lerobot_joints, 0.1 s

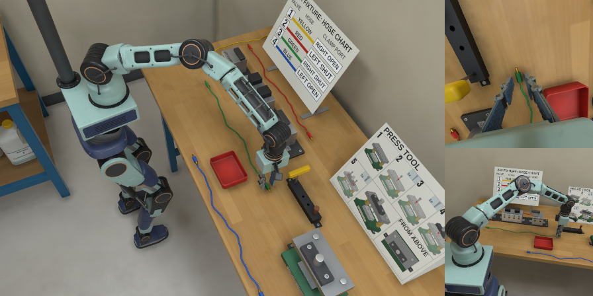R joints 37 68 -40 60 41 65 21, 401 -532 27, -1 0 -100, -100 8 1, 30. Torso joints 408. Camera -121 -1124 1319, 29 51 -81, 88 -48 1
{"j1.pos": 36.6, "j2.pos": 68.0, "j3.pos": -39.9, "j4.pos": 59.8, "j5.pos": 40.5, "j6.pos": 64.8, "j7.pos": 20.7, "grip.pos": 21, "t1.pos": 408.2}

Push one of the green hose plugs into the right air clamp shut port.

{"j1.pos": 36.6, "j2.pos": 68.4, "j3.pos": -39.6, "j4.pos": 59.9, "j5.pos": 40.7, "j6.pos": 64.3, "j7.pos": 20.6, "grip.pos": 22, "t1.pos": 408.3}
